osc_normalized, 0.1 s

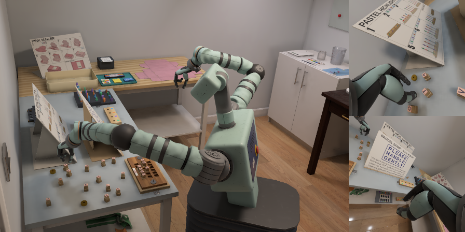R 397 -393 306, 0 -1 -100, 100 0 0, 10, tips 13 23 104, 13 55 105, 5 36 62. L 748 130 90, 0 -1 -100, -100 5 0, 10, tips 13 -24 104, 13 -56 106, 5 -36 62. Base. Camera -40 1249 970, 24 -86 -44, -95 -29 5

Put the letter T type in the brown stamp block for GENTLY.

[0.002, -0.013, -0.005, 0.005, 0.001, 0.000, 0.73, 0.000, 0.000, 0.000, 0.000, 0.000, 0.000, 0.000, 0.000, 0.000, 0.001, -0.010, 0.000, 0.005, 0.001, 0.000, 0.75, 0.000, 0.000, 0.000, 0.000, 0.000, 0.000, 0.000, 0.000, 0.000, 0.000, 0.000, 0.000]
